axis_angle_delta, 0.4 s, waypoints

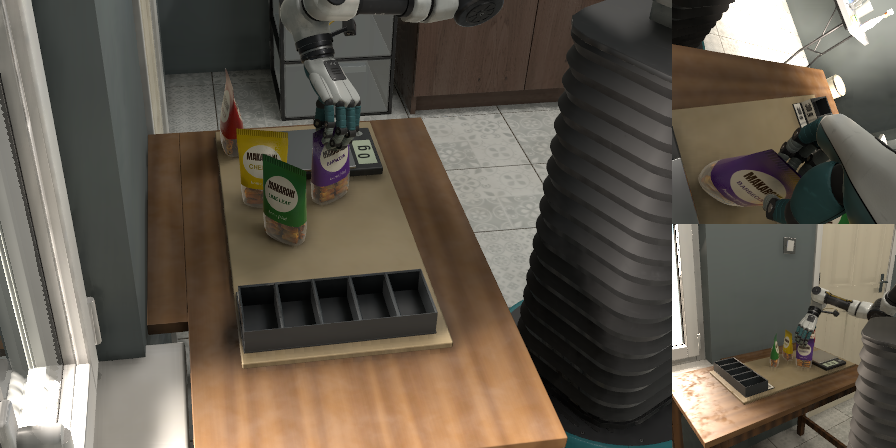R 474 -347 136, 26 4 -97, -14 99 0, 31, tips 15 23 125, 21 70 126, 4 70 125, -12 71 122, -27 71 109. Base. Camera 1309 770 991, -49 -64 -60, -80 59 2

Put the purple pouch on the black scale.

position: -0.1 0.0 0.0; rotation: 0.77 0.61 0.15 0.2; gripper: 1.6; thumb: 0.1 0.9 -0.1; index: 0.0 -0.8 0.0; middle: 0.0 -0.6 0.0; ring: 0.0 -0.6 0.0; little: 0.0 -0.5 0.0
base: 0.0 0.0 0.0
